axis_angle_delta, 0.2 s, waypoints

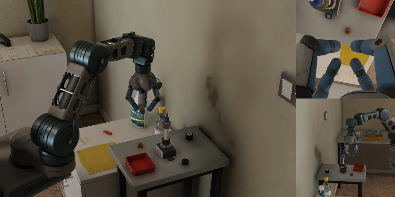R 513 -92 196, 1 0 -100, -63 78 0, 32, tips 0 -25 158, 25 0 157, 0 25 157, -25 0 158. Base. Camera -509 -1151 1028, 62 63 -47, 71 -70 1

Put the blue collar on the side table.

position: 1.1 -2.6 3.1; rotation: -0.16 0.99 0.01 0.3; gripper: 3.1; thumb: 0.0 0.0 0.0; index: 0.0 0.0 0.0; middle: 0.0 0.0 0.0; ring: 0.0 0.0 0.0
base: 0.0 0.0 0.0
